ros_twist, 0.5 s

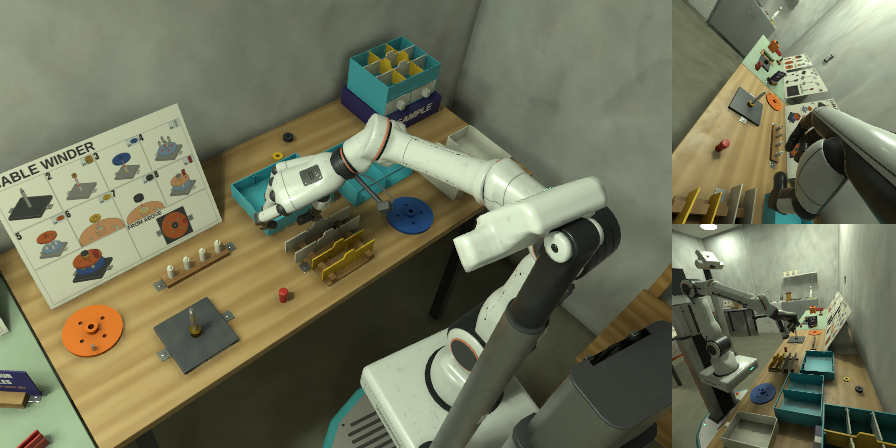R 470 232 928, 27 14 -95, 8 98 17, 24, tips 23 35 155, 23 99 157, 8 61 105, -14 57 93, -30 55 84. Base. Camera -264 582 1913, 54 -35 -77, -47 -88 7

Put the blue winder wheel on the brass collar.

twist: {linear: {x: 0.075, y: -0.219, z: 0.001}, angular: {x: -0.03, y: -0.02, z: -0.32}}
gripper: {position: 0.022}
thumb: {thumb_x: 0.000, thumb_y: 0.002, thumb_z: 0.000}
index: {index_x: 0.000, index_y: 0.000, index_z: 0.000}
middle: {middle_x: 0.000, middle_y: 0.000, middle_z: 0.000}
ring: {ring_x: 0.000, ring_y: 0.000, ring_z: 0.000}
little: {little_x: 0.000, little_y: 0.000, little_z: 0.000}
cmd_vel: {linear: {x: 0.000, y: 0.000}, angular: {z: 0.000}}
